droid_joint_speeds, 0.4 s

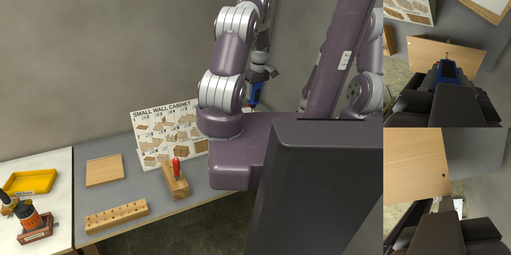R joints 3 36 59 70 0 15 -28, 410 -207 991, 0 0 -100, 42 -91 0, 0. L joints -23 32 37 65 0 46 48, 485 8 1160, 0 1 -100, 42 -91 0, 46. Torso joints 963. Base. Camera -490 234 1659, 82 5 -57, 5 -100 -2

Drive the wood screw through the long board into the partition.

[0.00, 0.00, 0.00, 0.00, 0.00, 0.00, 0.00, 1.00, 0.00, 0.01, 0.00, 0.00, 0.00, -0.01, 0.00, 0.62, 0.000, 0.000, 0.000, 0.000]
